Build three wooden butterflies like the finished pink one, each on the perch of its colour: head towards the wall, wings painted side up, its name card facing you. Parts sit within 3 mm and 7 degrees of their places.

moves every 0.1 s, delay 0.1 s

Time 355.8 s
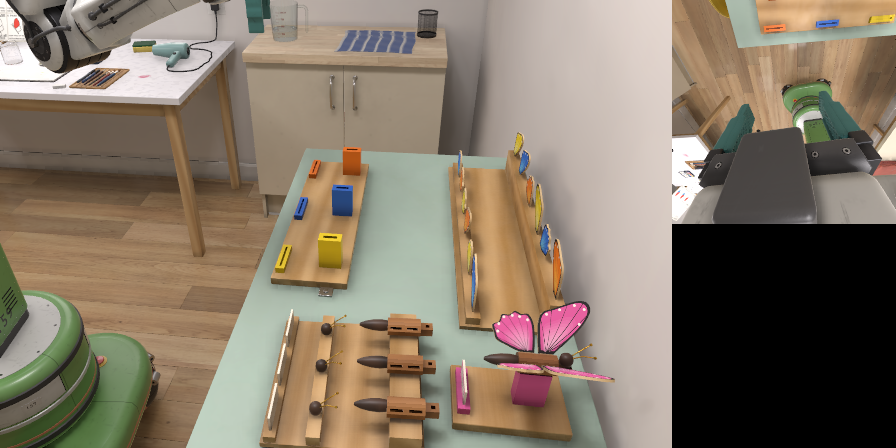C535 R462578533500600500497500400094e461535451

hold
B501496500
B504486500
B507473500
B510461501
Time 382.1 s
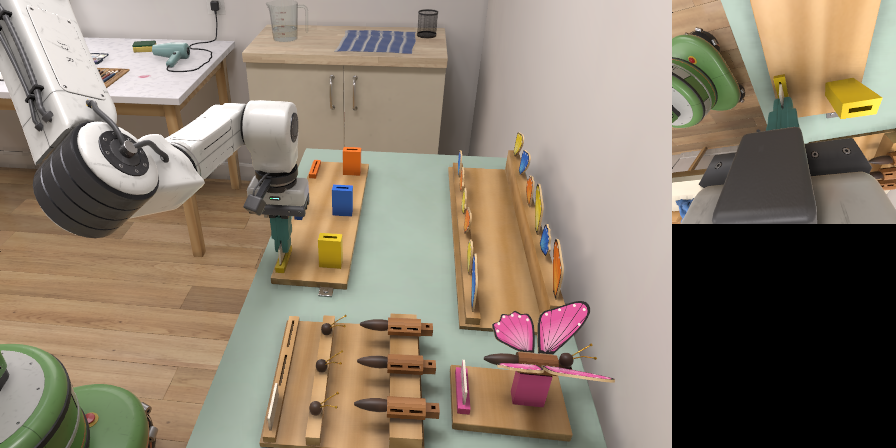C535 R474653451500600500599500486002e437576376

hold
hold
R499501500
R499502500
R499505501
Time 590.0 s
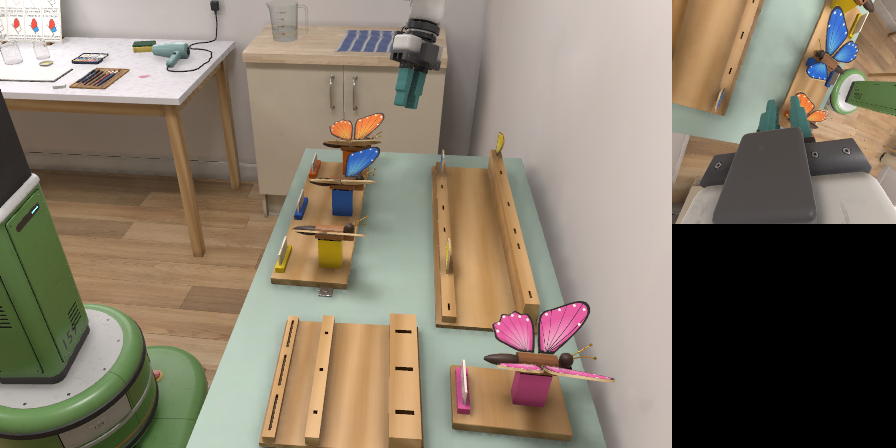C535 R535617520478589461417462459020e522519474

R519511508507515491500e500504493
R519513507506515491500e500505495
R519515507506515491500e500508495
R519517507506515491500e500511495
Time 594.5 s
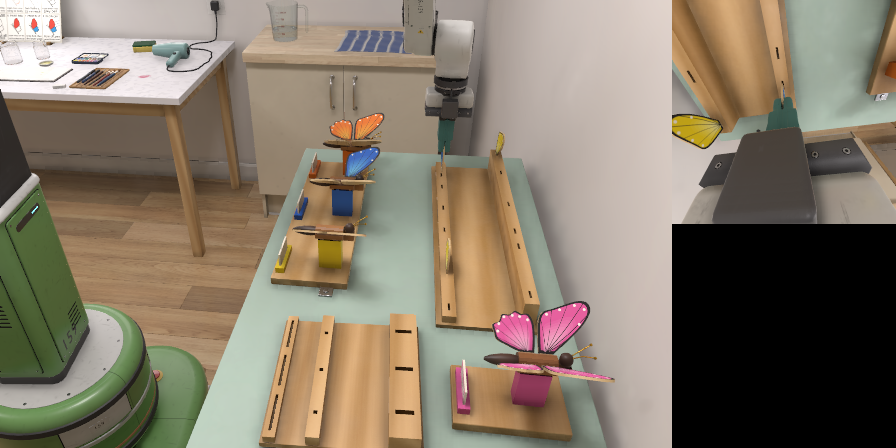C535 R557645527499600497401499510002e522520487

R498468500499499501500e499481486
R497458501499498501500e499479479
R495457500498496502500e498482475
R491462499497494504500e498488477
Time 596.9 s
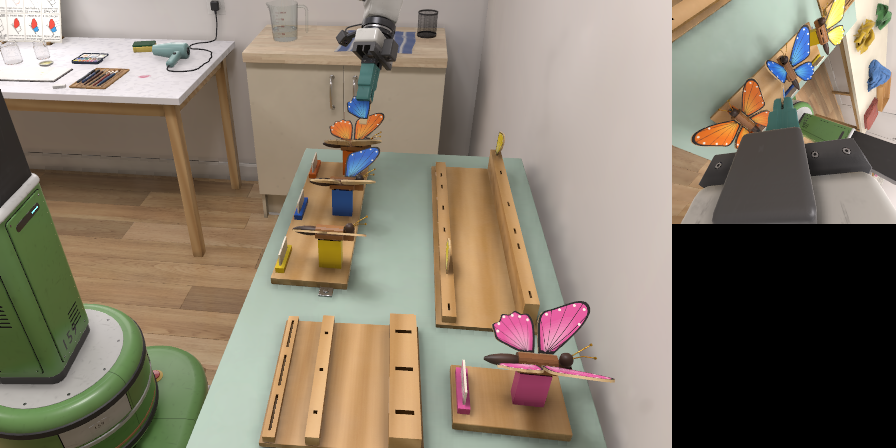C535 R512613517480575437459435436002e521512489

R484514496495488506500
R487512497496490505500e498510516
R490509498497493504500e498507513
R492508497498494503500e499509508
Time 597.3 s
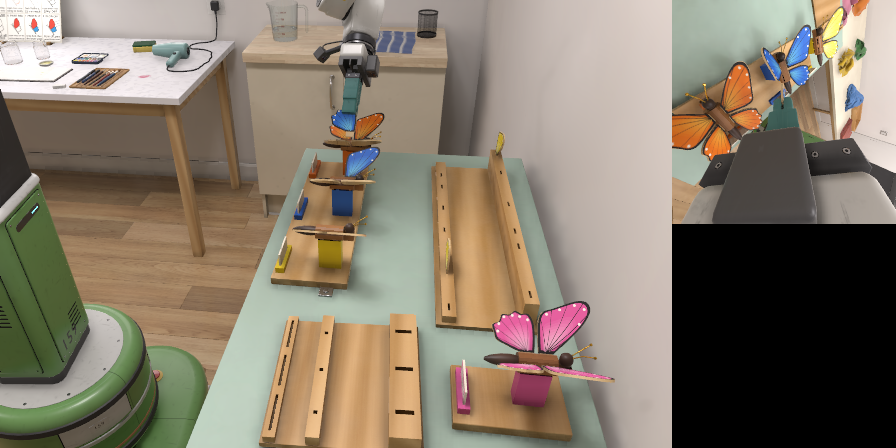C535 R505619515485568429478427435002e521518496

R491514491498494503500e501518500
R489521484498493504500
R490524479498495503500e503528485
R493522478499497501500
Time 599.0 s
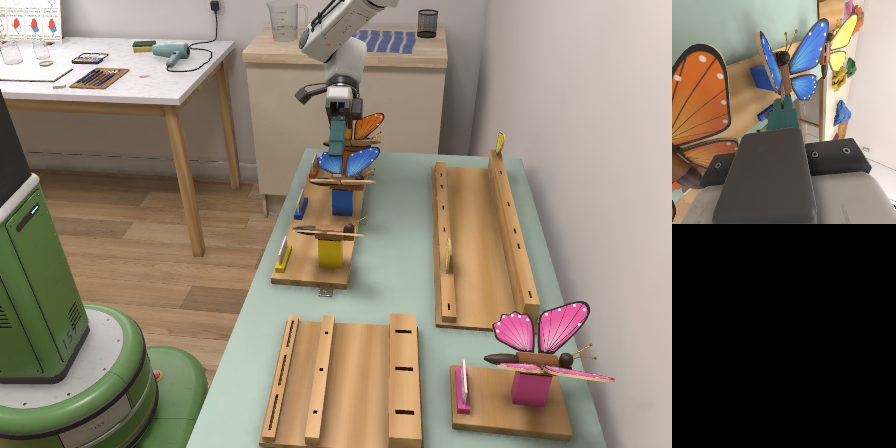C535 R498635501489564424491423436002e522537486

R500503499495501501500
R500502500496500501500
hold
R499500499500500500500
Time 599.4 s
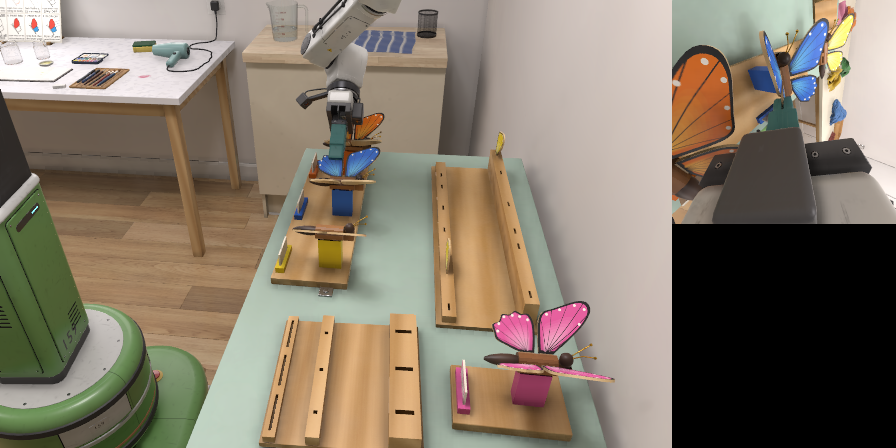C535 R498636500488560421492420441002e521539488

hold
R500500499500501500513
hold
hold
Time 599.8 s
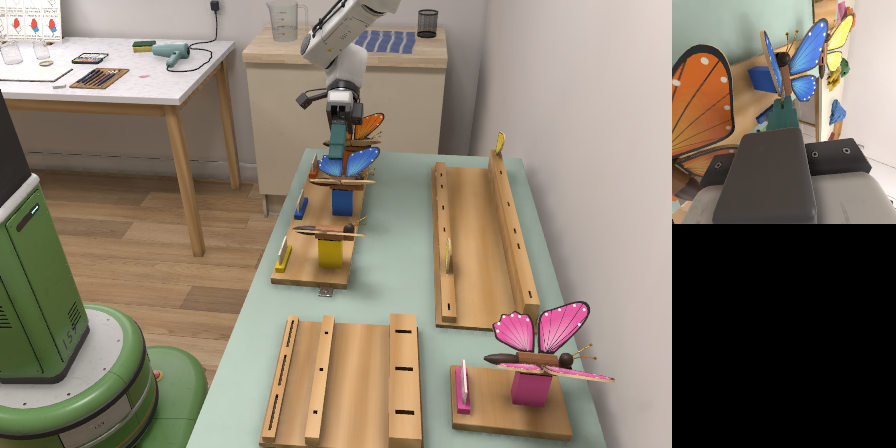C535 R498636500488560421491420441002e521539488

hold
hold
hold
R500499502
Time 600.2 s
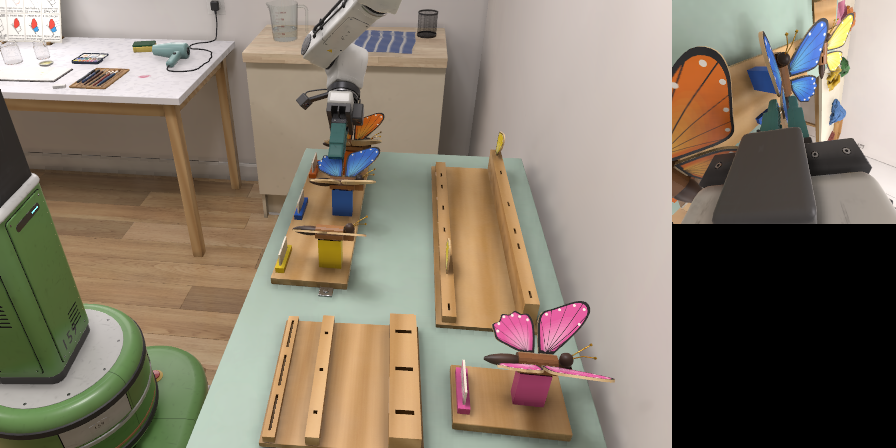C535 R498636500488560421491420441015e521539488

R500495507
R502490513500500500505
R507484519501502499500
R512480522502504498500
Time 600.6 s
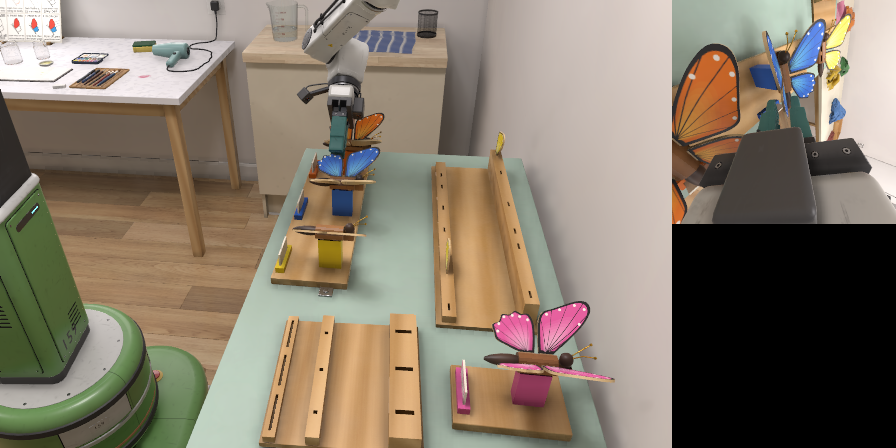C535 R499633504488560421491420440020e521538490

R519481518504508495500
R524483512505512493500e503480489
R528485507506515493500e503481483
R530487507507515493500e503482482
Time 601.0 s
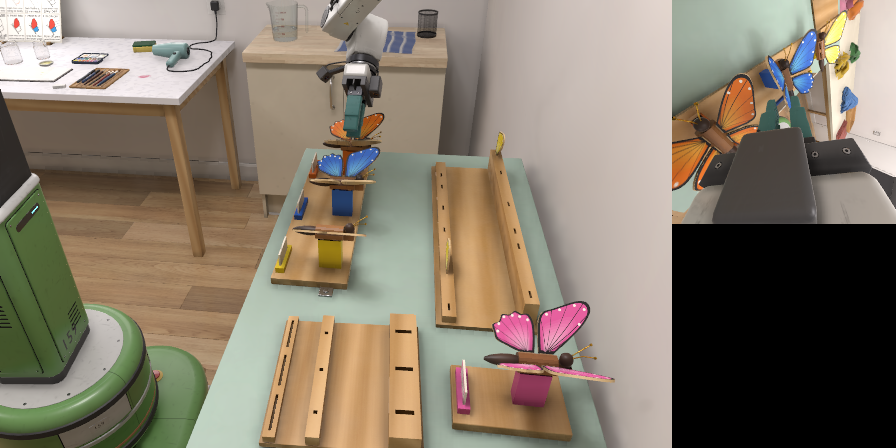C535 R508626511482566427476425438020e522532489

R531489506507515492500
R530490507507515492500
R530490507507515492500
R531492506507516492500
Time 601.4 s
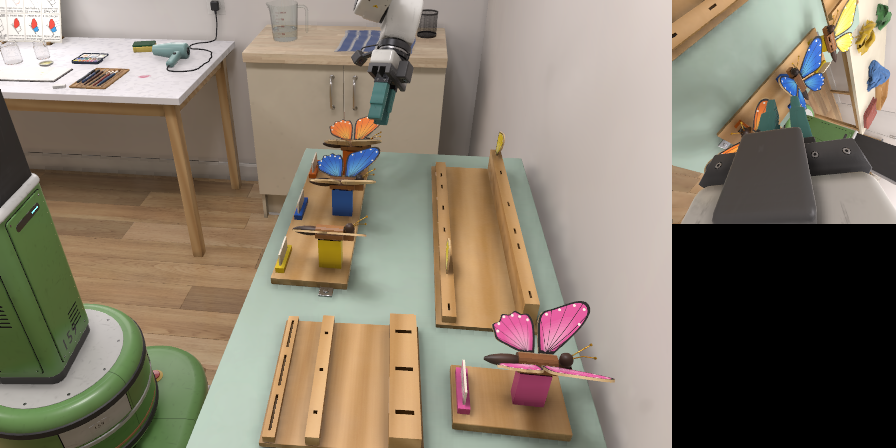C535 R521621513475576440454436439020e523525482

R531493507508516492500
R531494507508515491500e500494488
R531495507507515491500e500493493
R531496507507515492500
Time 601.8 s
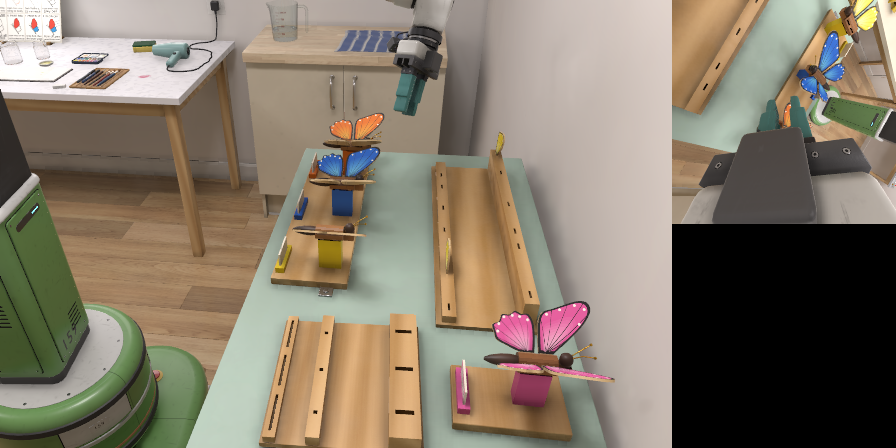C535 R535618516473585455433450446020e523523476

R531497507507515492500
R532498507507515492500
R532499507508515492500
R532500507508515492500
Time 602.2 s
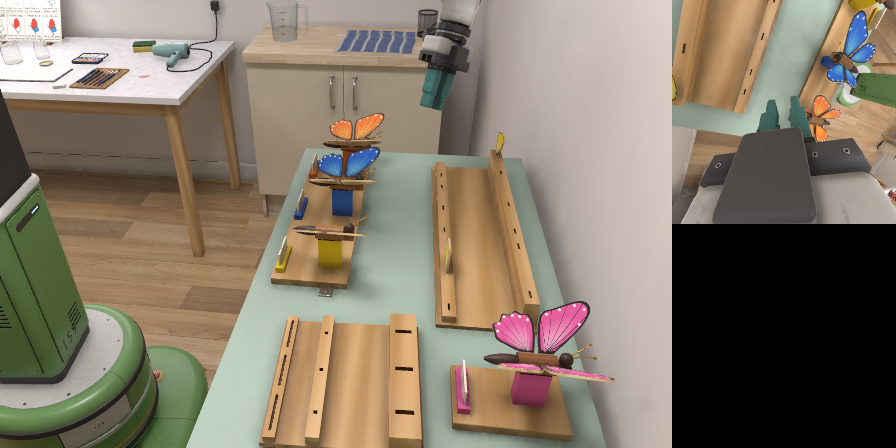C535 R549617519474592470416463459020e522523473

R533501507507515491500e500503498
R533503507507515491500e501503501
R532503507507515492500e501506500
R532504507507515492500e500508500
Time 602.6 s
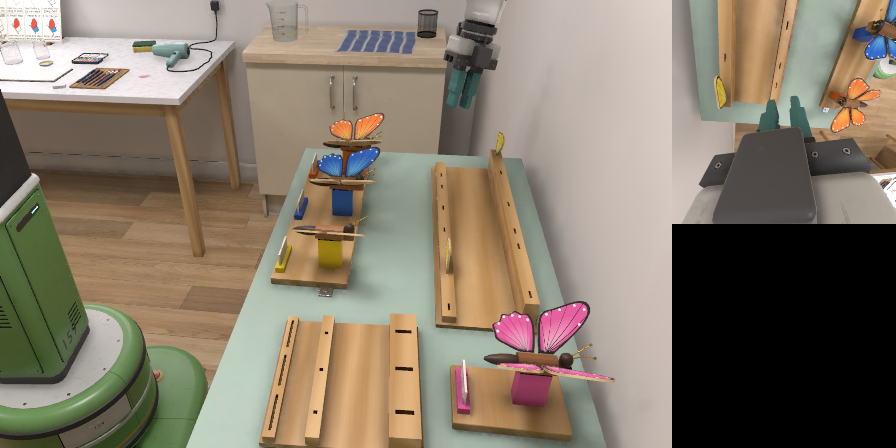C535 R563618522481597485405478476020e522524472

R533505507507515491500e500508501
R533506507508515491500e500510501
R532508506507515492500e500513504
R530509506507514493500e500511507
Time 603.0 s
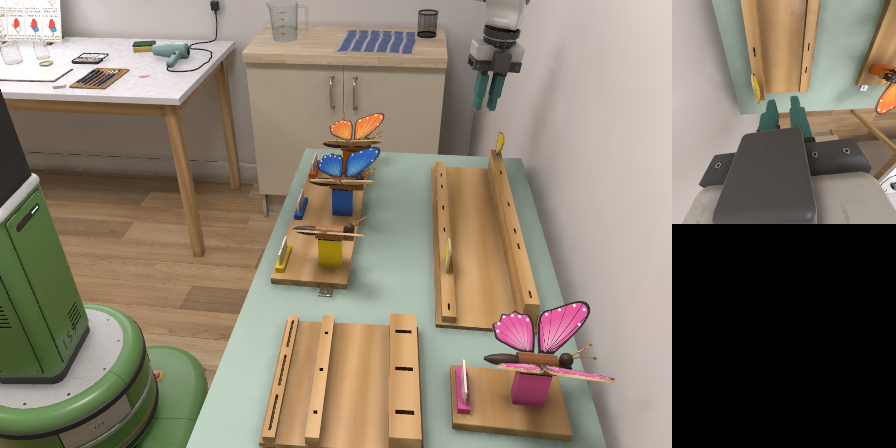C535 R577620525492600499400492497020e522529472

R524514506506511494500e500514508
R519516505504508495500
R511516503502505497500
R504513502501502498500
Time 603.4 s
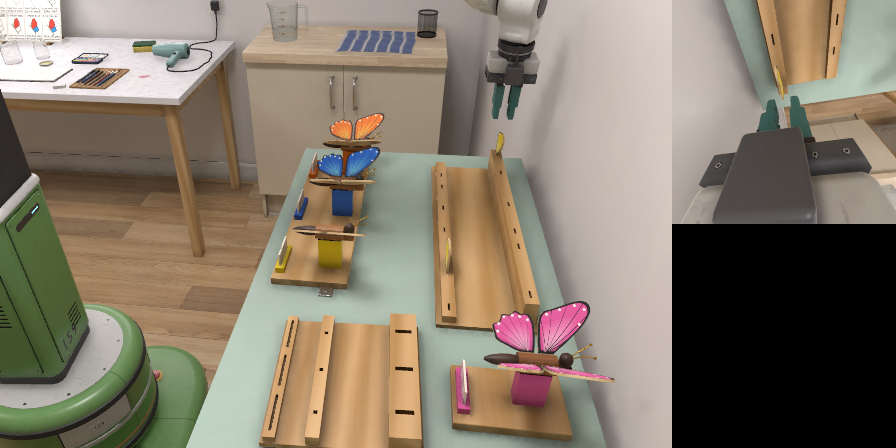C535 R587626527500600507401499512020e522535476

R501507501
R500502500
hold
hold
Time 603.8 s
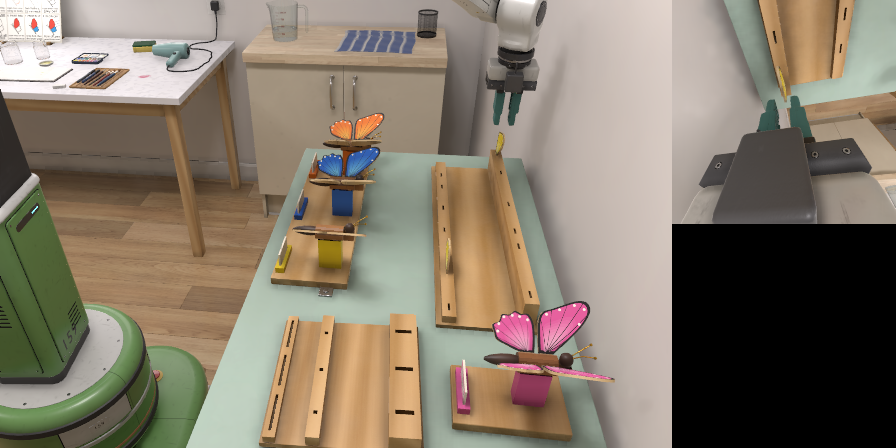C535 R588629527501600508401500513020e522538477

R500505500
R500512501
R499518502
R500520502499500500500
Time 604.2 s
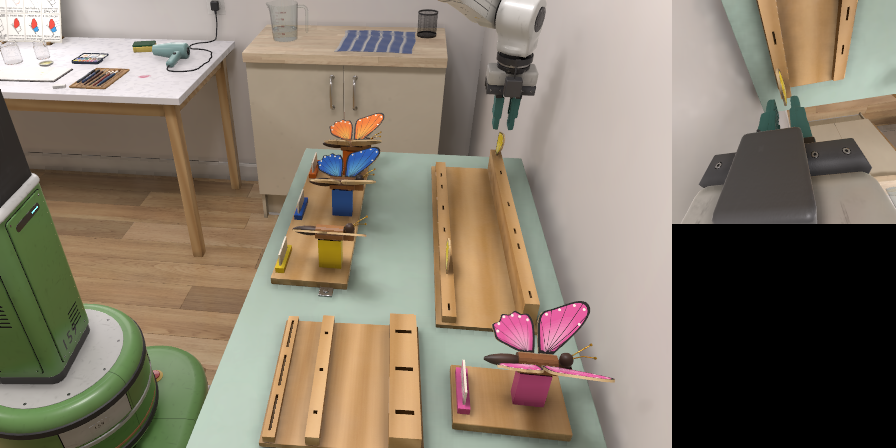C535 R588633527501600508401500513020e522540478

R500517501
R500512501500500500500
R500506500
hold
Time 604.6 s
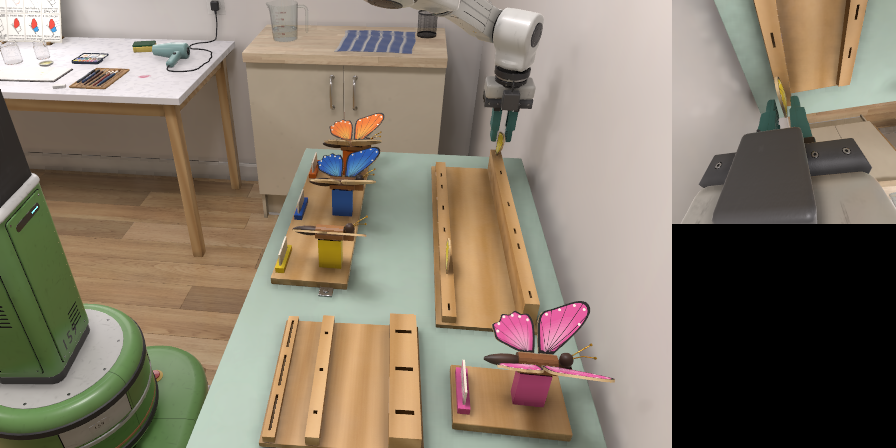C535 R588640528500600507401500513020e521546482

hold
R500499500500500500480
hold
hold
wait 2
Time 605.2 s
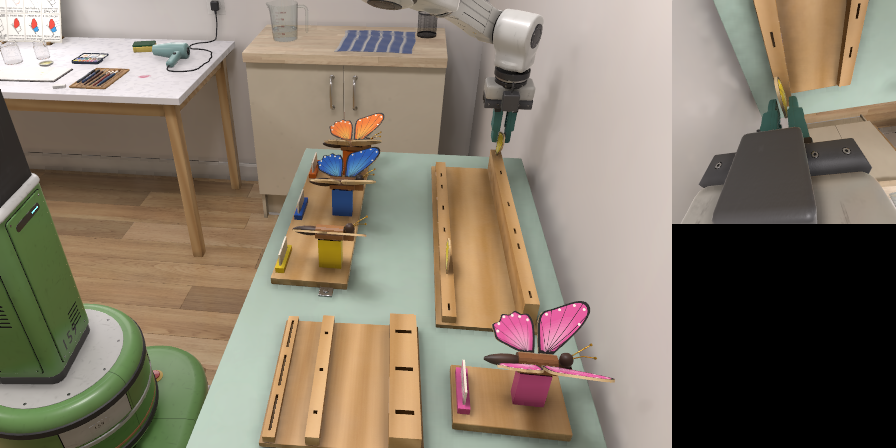C535 R588640528501600507401500513011e520546483

hold
R499499500499500500500
R500498501496500500500
R500495503493500501500
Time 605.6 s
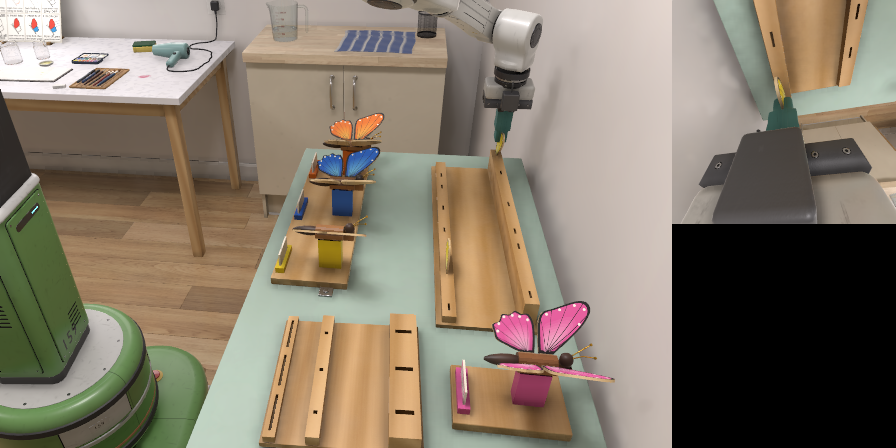C535 R588640528501600506401500513002e520546483

R500488502
R500483501498500500500e502485498
R500487499
hold
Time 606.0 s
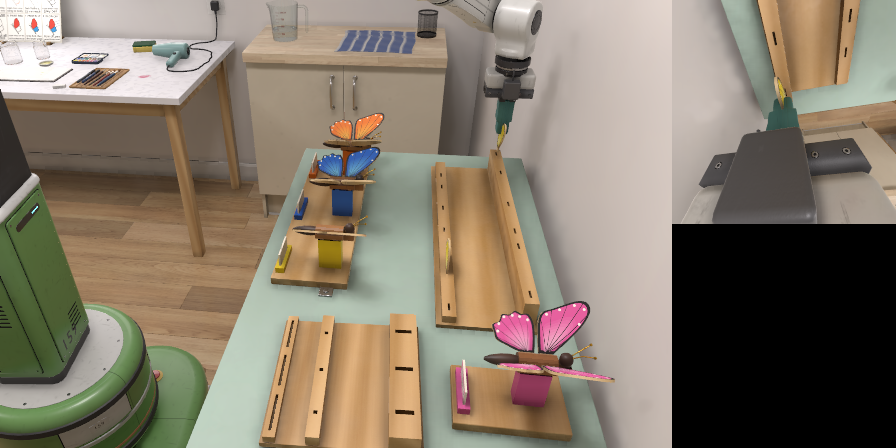C535 R588634529500600500401500513002e521543487

hold
hold
R498492500
R496484498499498501500
R489476492498494503500
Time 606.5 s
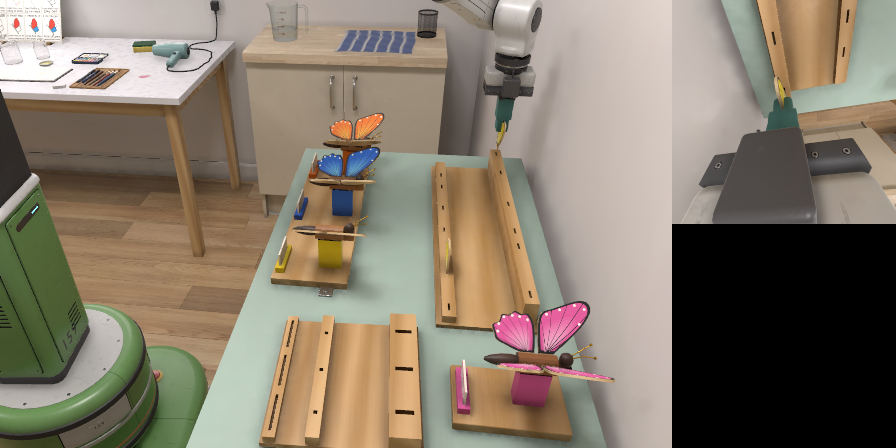C535 R588633529500600500401500513002e521541485

R480472487496490505500
R472473481495487507500e503471475
R468477479494486509500
R467480477493485509500
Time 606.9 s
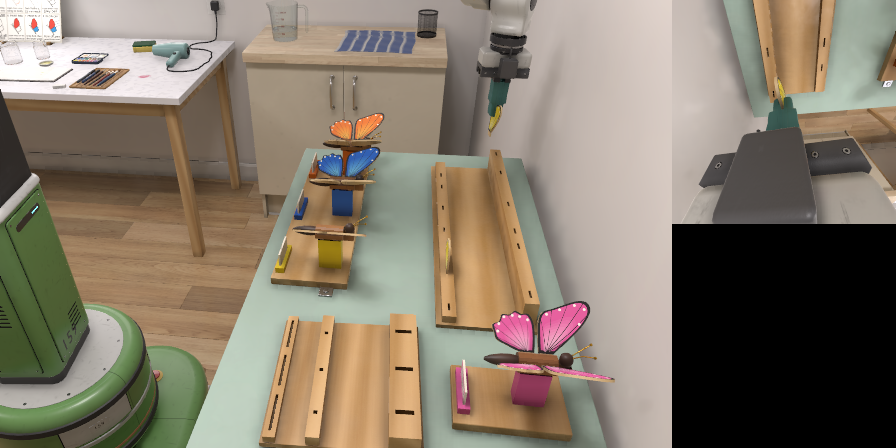C535 R580622524494600494400494500002e523531476

R467481477493484509500
R466484477493484509500
R466486478493484509500e497480486
R467488478493484509500
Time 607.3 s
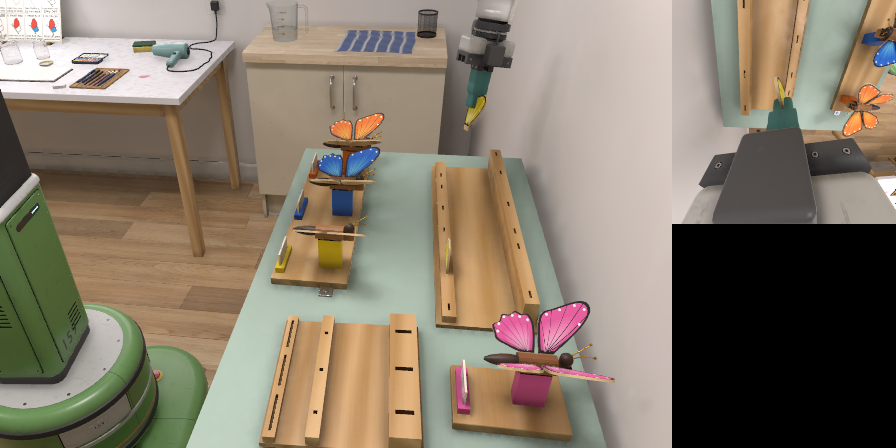C535 R566615514485597482404481478002e522522467

R468490477493485509500
R468493477494485509500
R468493477494485509500
R468496478493484509500e497489493
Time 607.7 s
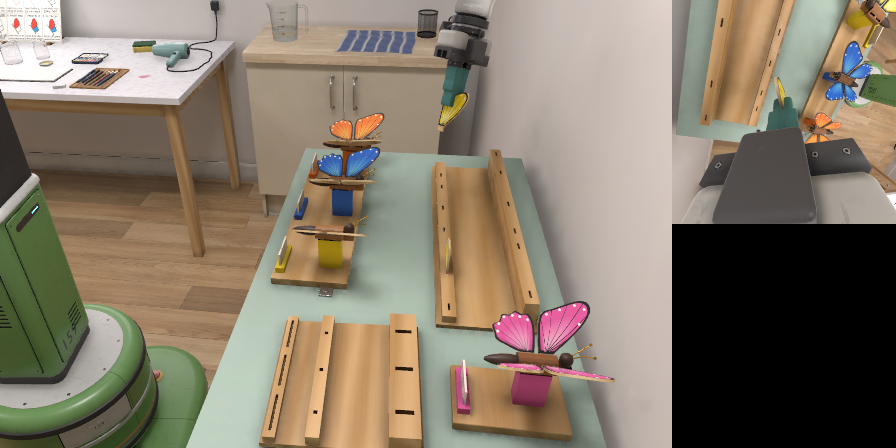C535 R552610505478593469415466460002e520516461

R469498478493484508500
R469500478493485508500
R469502478494485509500
R469504478494485509500
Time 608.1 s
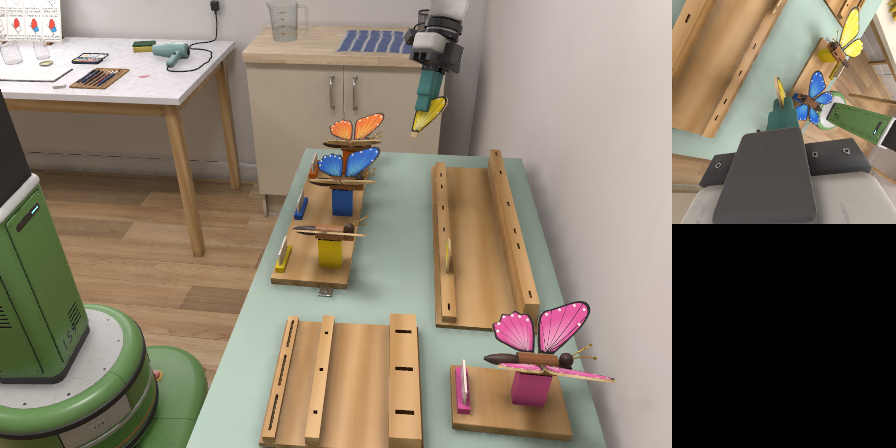C535 R538609495476586455431452445002e519512457

R469505478493485508500e499497498
R470508478493484508500
R470510479494484508500
R470513478494485508500
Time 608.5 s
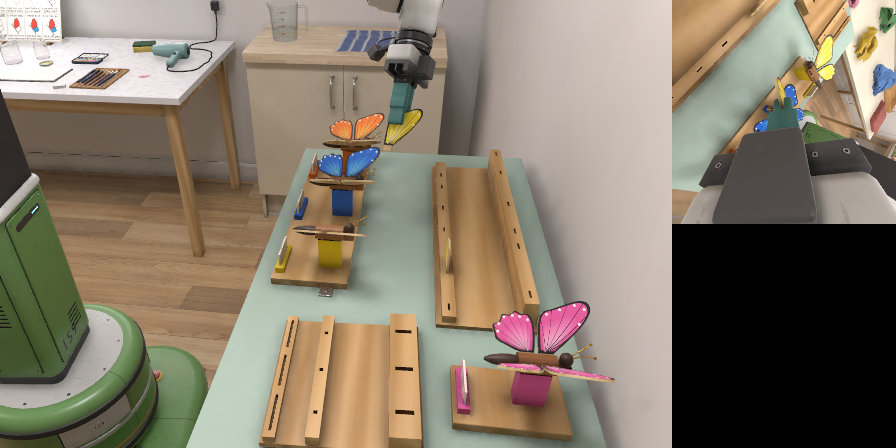C535 R525612486478578441453439437002e519512456

R470514478493485508500
R471515479493485508500
R473517480494486508500
R477521476496488506500e499526490
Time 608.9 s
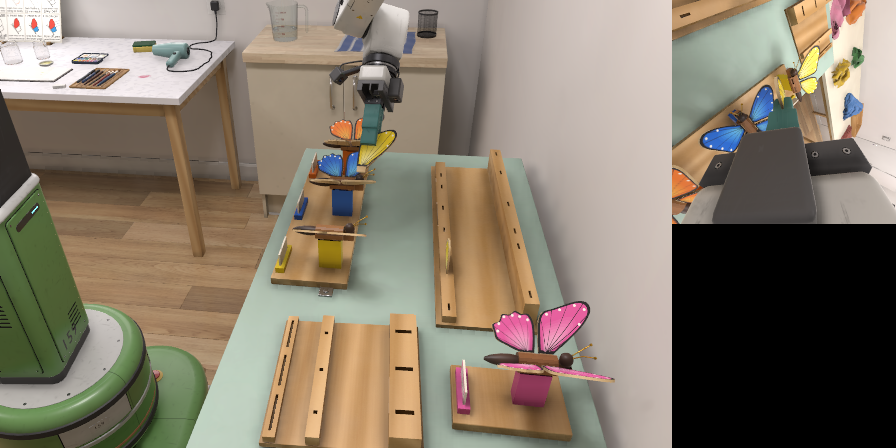C535 R512618476484569430476428435002e519517456

R481524472497491504500e496531482
R486524472498495503500
R492520477
R496515483500499500500
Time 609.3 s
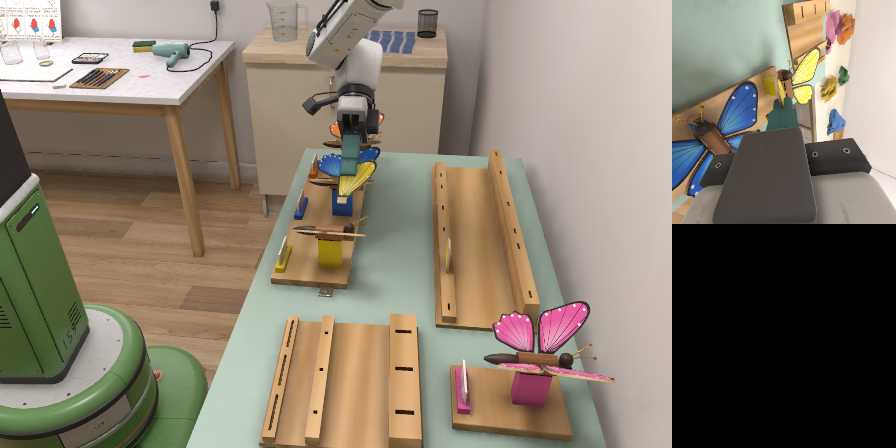C535 R503628465489565424490424436002e518528451

R498510488500499500500e495512488
R499505494
R500501498
hold
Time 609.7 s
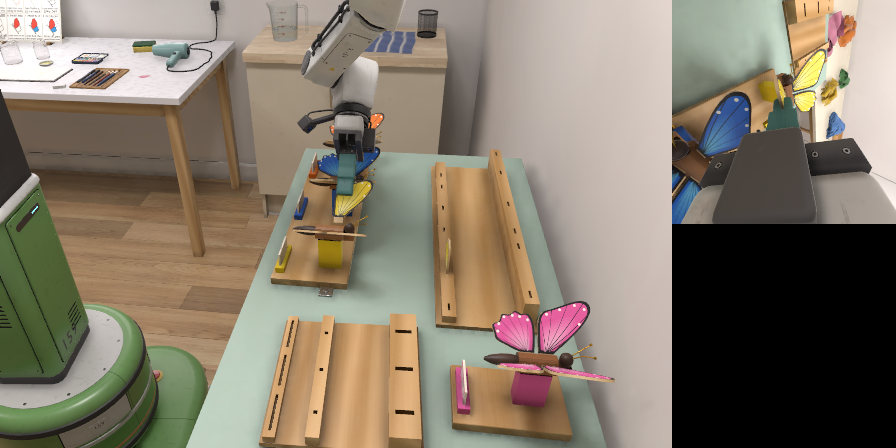C535 R502633460490564424491423436002e516532446

hold
R499500499
R499502498
R499503497
R499503496
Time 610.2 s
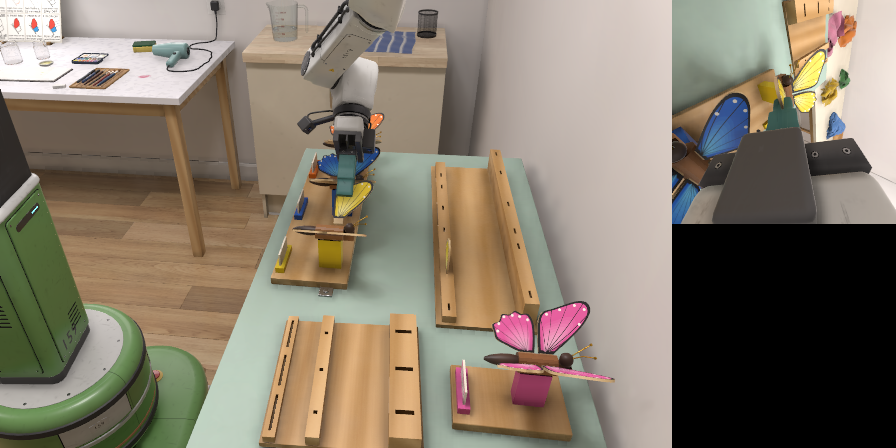C535 R502633459490564424491423436002e516532446

R499503496500501500500
R500503496500502500500
R500503497499501499500
R499503498
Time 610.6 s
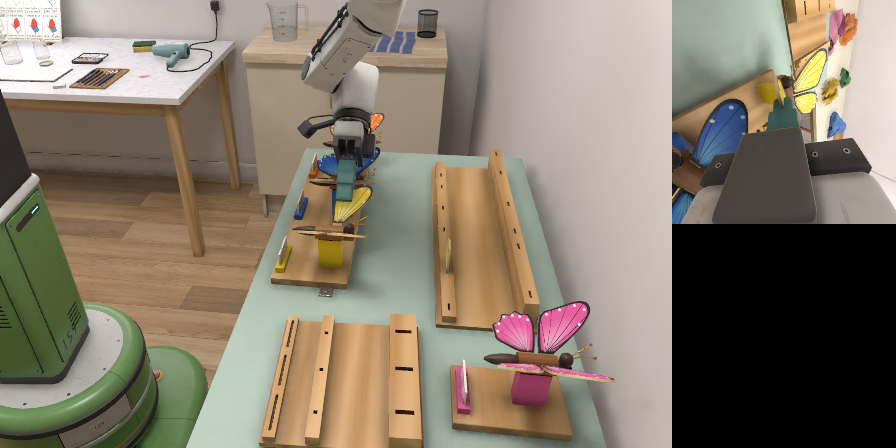C535 R502635458489564424490423436002e516533444

R499501499499499499500
hold
hold
R500500500500500500513
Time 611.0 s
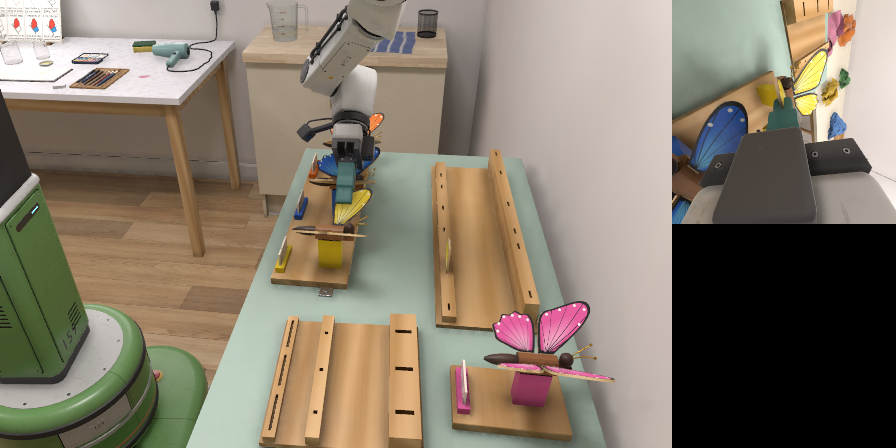C535 R501635457490563423490423437002e516534445

hold
hold
hold
hold
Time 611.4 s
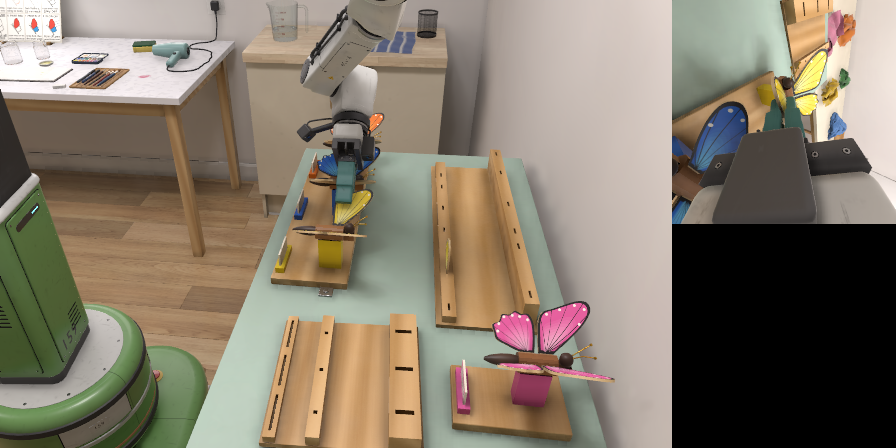C535 R502635457490563423490423437013e516534445

hold
R500499501
R500495506
R501490512
R503484518500501500500
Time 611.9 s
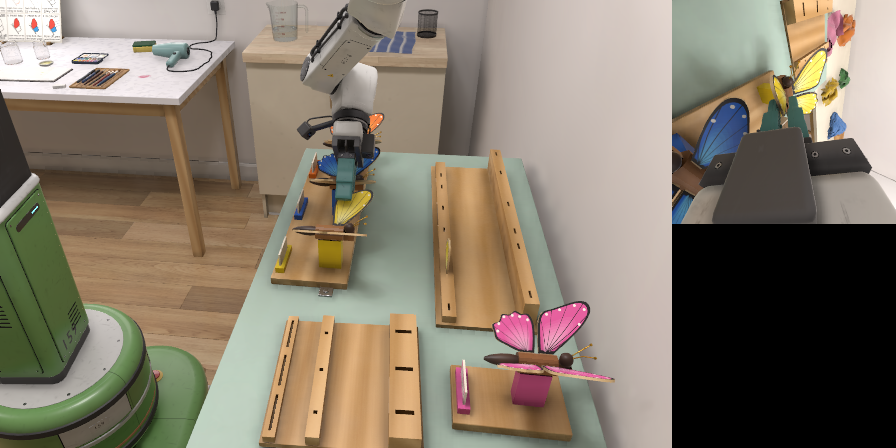C535 R502634459490563423490423437015e516534445

R505482520500502499505
R507485514502505497500
R509490505503509495500
R512494497505512494500
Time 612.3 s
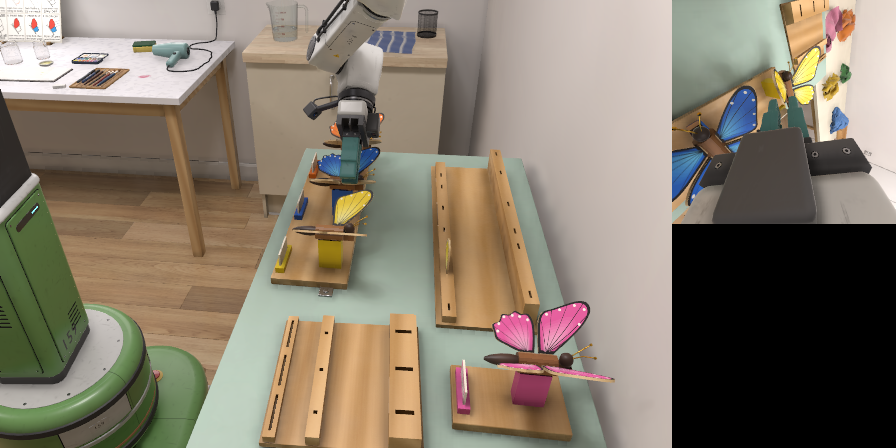C535 R504628465488565425484424437015e517530448

R514498493506514492500e493488480
R515499490506515491500
R515500491506515491500
R516500491506515491500
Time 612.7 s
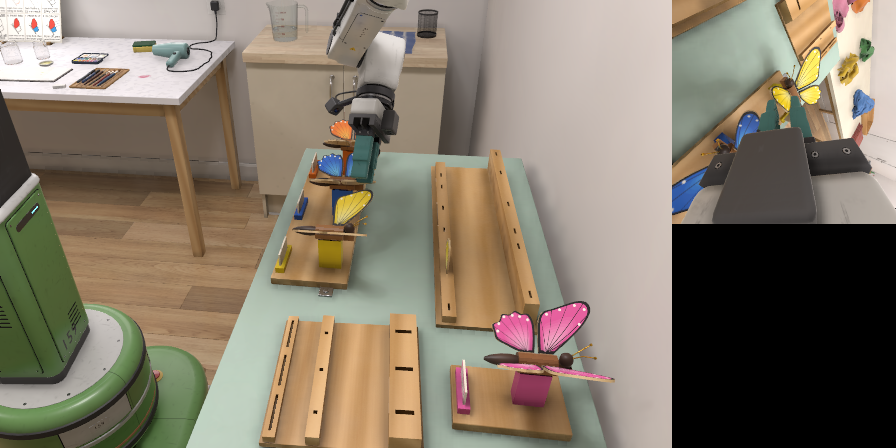C535 R510627462481573434462433437020e514525440

R515501491506515491500e485502472
R515501490506516491500e482511469
R516502490506516491500e483509473
R517502491506515491500
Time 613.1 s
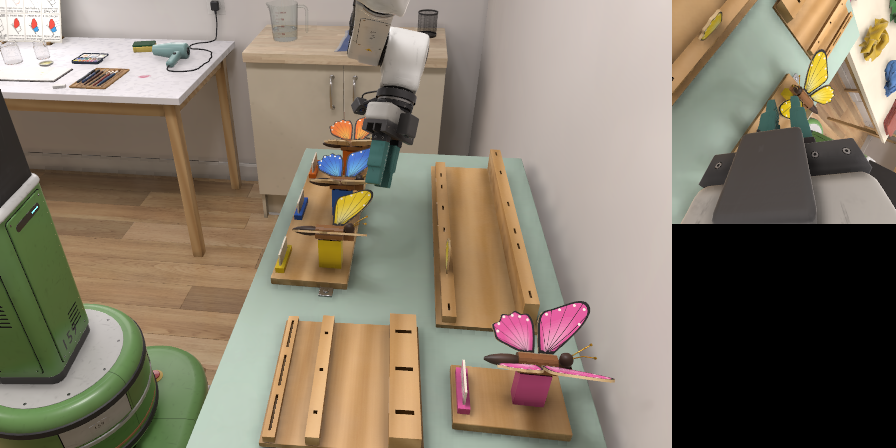C535 R517627458477581446439445443020e507526428

R516503491506515491500
R516503491506515491500
R516504491506515491500
R517504491506515491500
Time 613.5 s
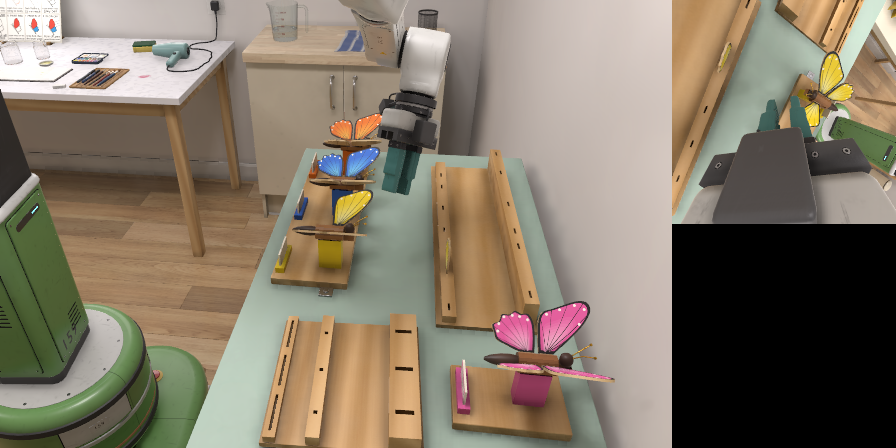C535 R524629454478588459421459455020e501527419

R517504491506515491500
R516505491506515491500
R517506492506515491500e489505489
R518506491506515491500
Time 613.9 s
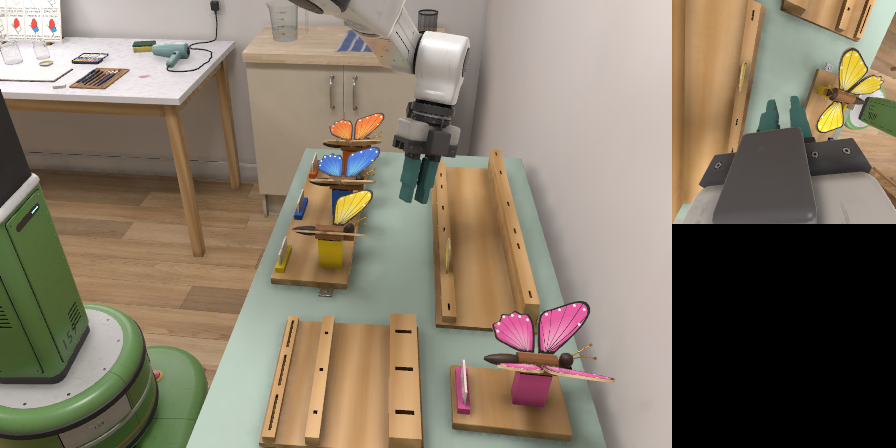C535 R531631450482594471408474472020e495530413

R517506491506515491500
R517506491506516491500
R517507491506515491500
R517508491505514492500
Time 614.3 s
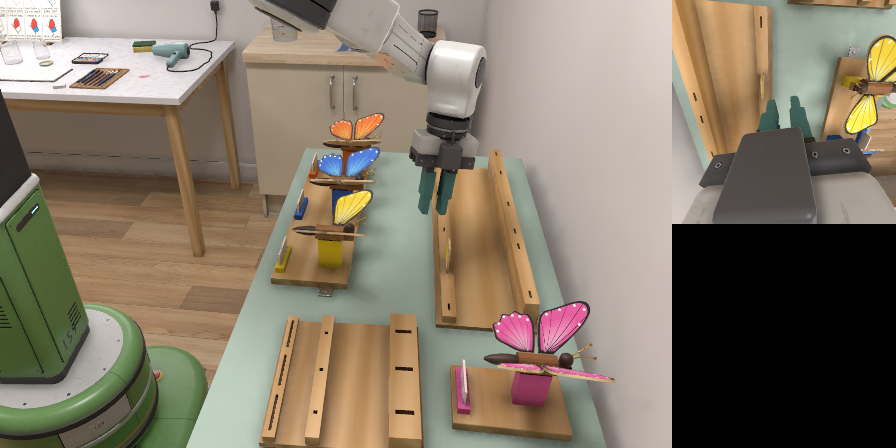C535 R539634446489598483401488493020e489533408

R515509492505513492500
R513512493504511493500e491512495
R509516494503508495500e496512499
R505516496502504497500
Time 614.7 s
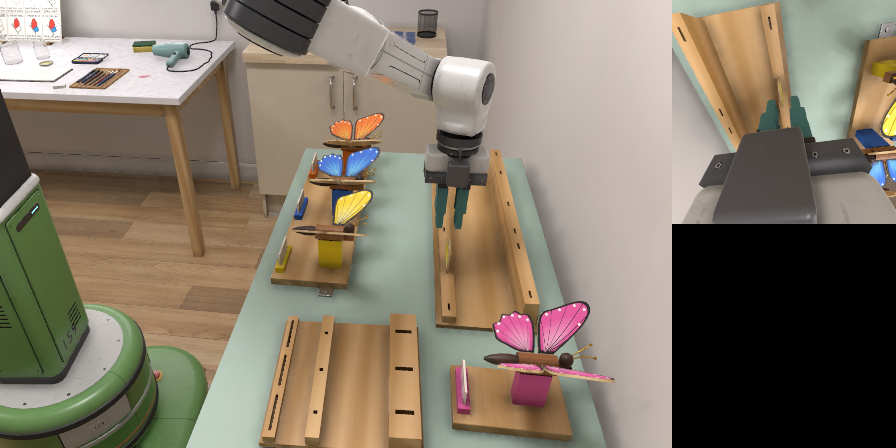C535 R545638443497600491401498511020e484539405

R501513498
R500507499
R500502501500500500500
R500500501
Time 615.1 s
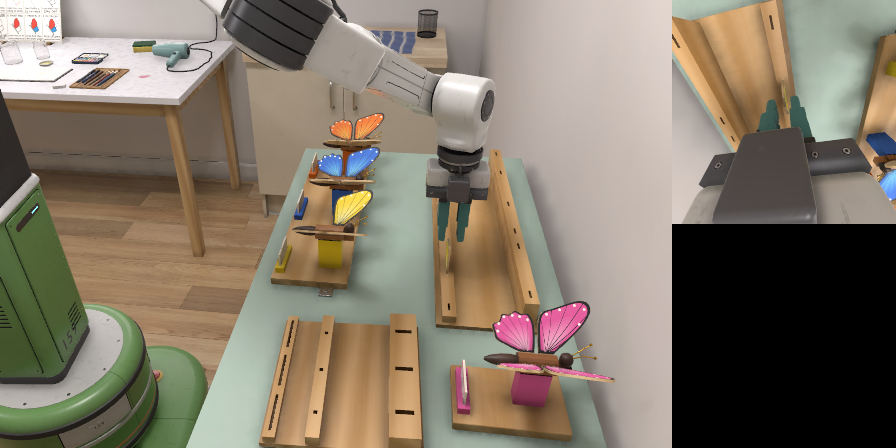C535 R546643442499600492401500513020e484543405

hold
hold
R499504500
R499508500
R500512500
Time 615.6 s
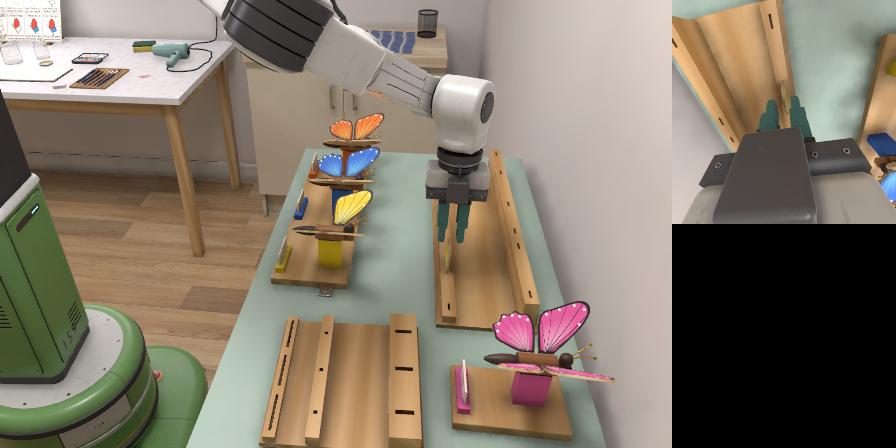C535 R546644442499600493401500513020e484543405

R500513499
R499511499
R500508499
hold
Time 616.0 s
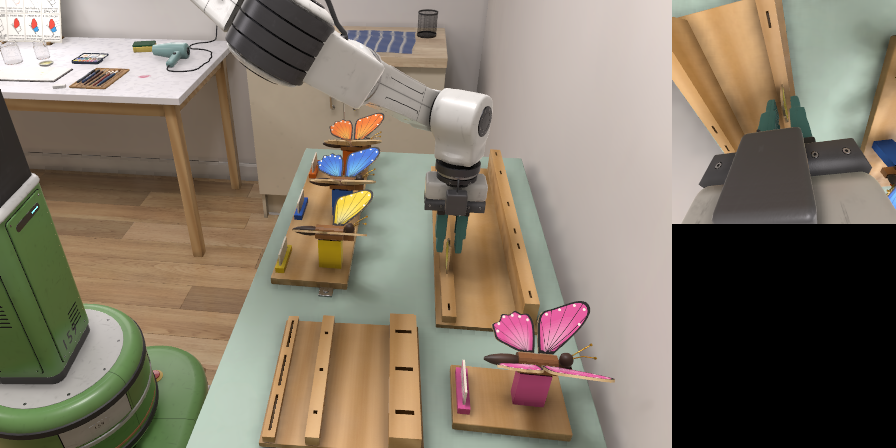C535 R546649442499600492401500513020e484547406

R500501500
hold
R499500500500500500480
hold
R500499500
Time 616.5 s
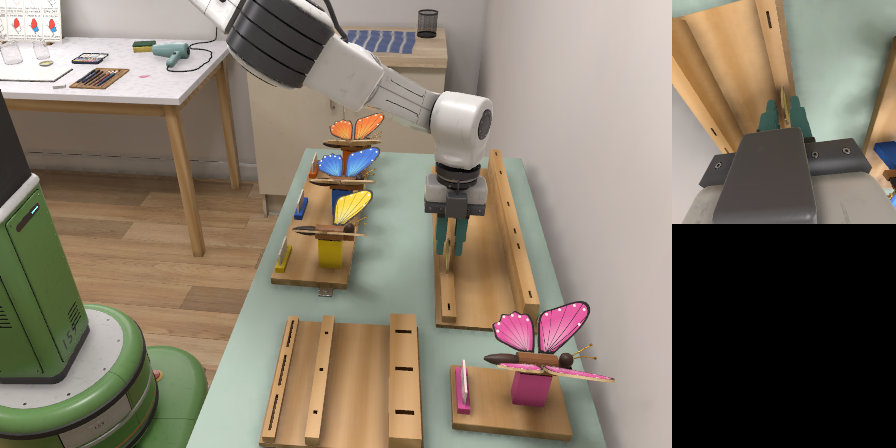C535 R546650442499600492401500513020e484548407

hold
hold
hold
R500499500502500500500
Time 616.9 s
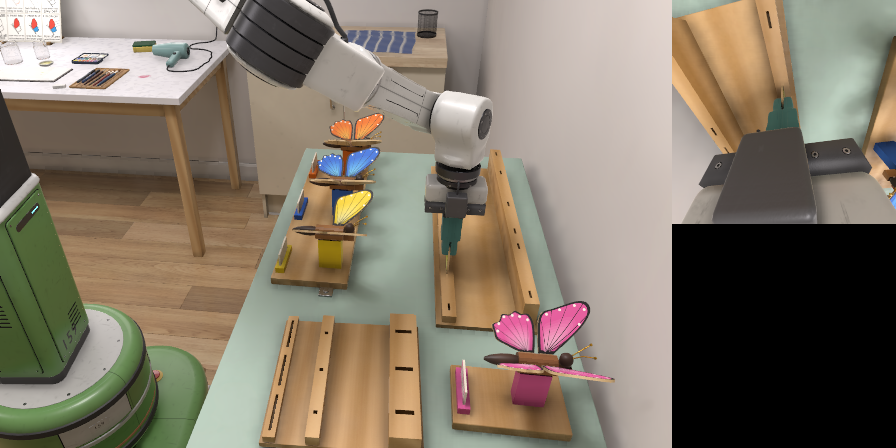C535 R546650442499600492401500513002e484548407

R500497498506500499500e493497494
R499492498507500499500
R499484499
R500485500
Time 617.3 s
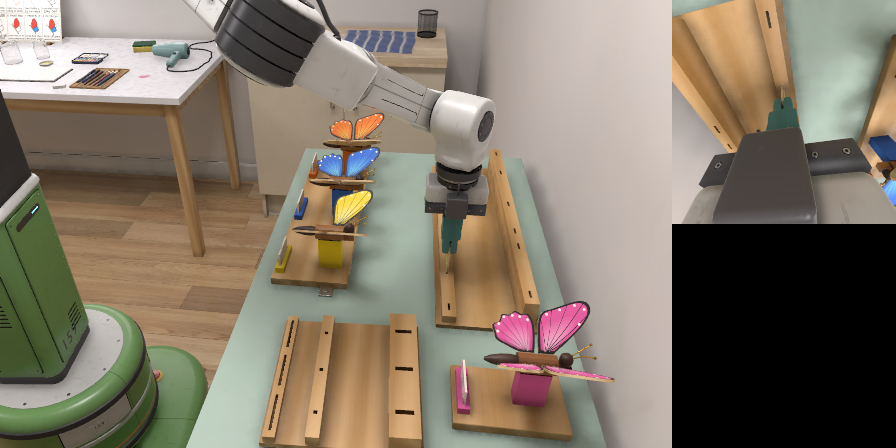C535 R546648441500600500401500513002e481547405

R500492499
hold
hold
hold
R499492501
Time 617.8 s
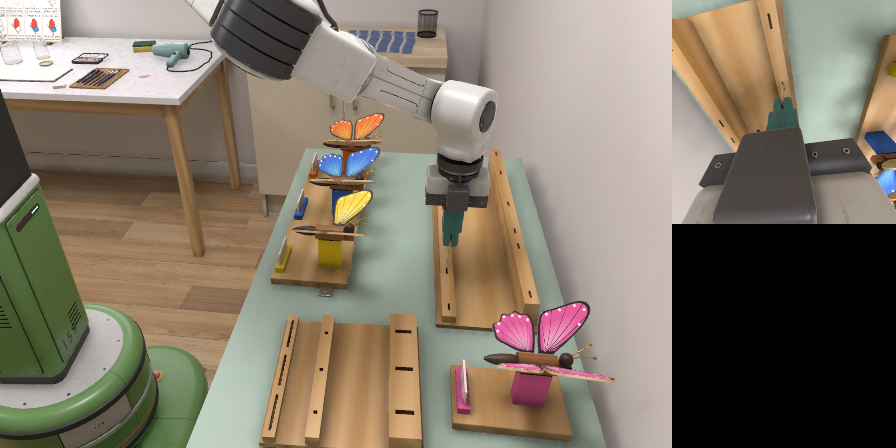C535 R546645441500600500401500513002e481545403

R497483502500498501500
R492475503498494503500e504478498
R486471506496490505500
R482471509494487507500
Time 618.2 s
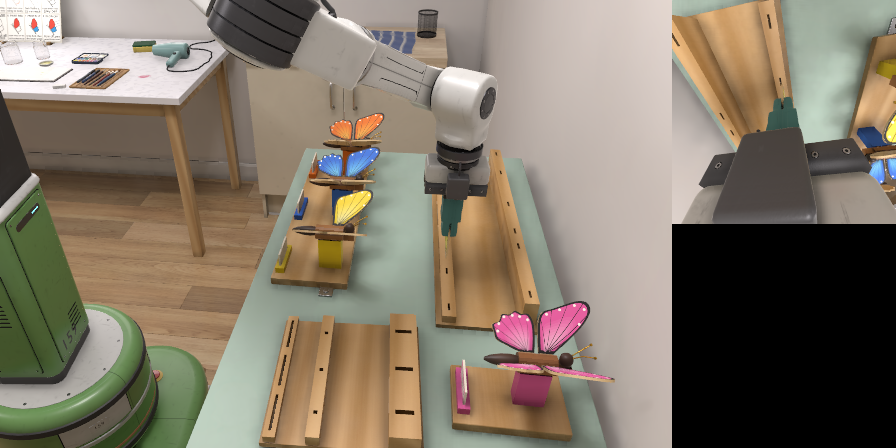C535 R544638442498600498400498509002e481540402

R479474510494485508500
R478478510493484509500
R478480509493484509500e514478509
R479482510493484509500
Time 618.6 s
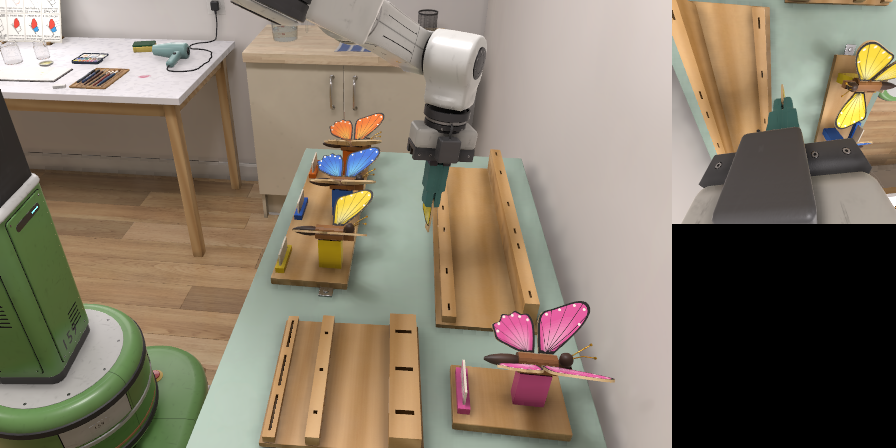C535 R536627446489599488402487488002e484529404

R479484509494484509500
R478486510494484509500
R479487509493484509500
R479490510493484509500e516488516
